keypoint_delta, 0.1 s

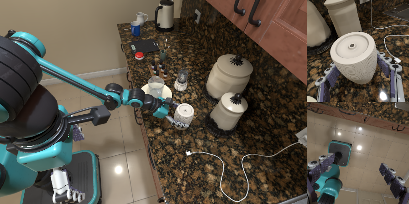R -150 364 110, 0 100 0, 26 0 -96, 116. L 167 648 424, 87 49 -4, -4 0 -100, 84. Camera 751, 2 78 62, 100 -3 0

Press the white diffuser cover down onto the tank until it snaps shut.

R500500500 L506467552500499510500499491
